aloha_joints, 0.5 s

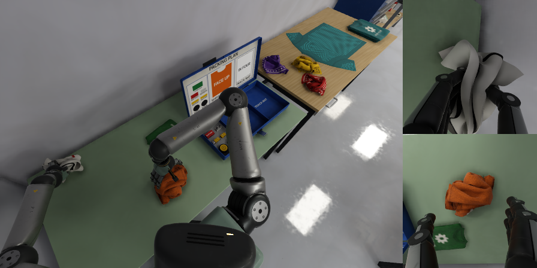R joints 127 31 -113 126 -70 24 92, 418 -123 211, -1 -1 -100, -2 100 -1, 126, tips 0 -75 145, 23 74 147, 0 74 147, -23 74 147. L joints 96 28 -121 59 -36 -11 -54, 850 296 106, 68 8 -73, 73 -4 68, 6, tips 0 19 144, 23 3 145, 0 -4 147, -23 -2 146. Torso joints 702. Base. Camera 107 -30 1053, 38 -36 -85, -66 -75 3
[1.669, 0.482, -2.110, 1.029, -0.622, -0.192, -0.950, 0.05, 0.000, 0.019, 0.144, 0.023, 0.003, 0.145, 0.000, -0.004, 0.147, -0.023, -0.002, 0.146, 2.213, 0.534, -1.968, 2.192, -1.219, 0.418, 1.599, 1.00, 0.000, -0.075, 0.145, 0.023, 0.074, 0.147, 0.000, 0.074, 0.147, -0.023, 0.074, 0.147, 0.702, 0.000, 0.000, 0.000]

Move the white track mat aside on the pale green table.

[1.643, 0.472, -2.112, 1.006, -0.602, -0.192, -0.955, 0.00, 0.000, -0.001, 0.136, 0.023, 0.011, 0.141, 0.000, 0.010, 0.141, -0.023, 0.006, 0.141, 2.213, 0.534, -1.968, 2.192, -1.219, 0.418, 1.599, 1.00, 0.000, -0.075, 0.145, 0.023, 0.074, 0.147, 0.000, 0.074, 0.147, -0.023, 0.074, 0.147, 0.702, 0.000, 0.000, 0.000]
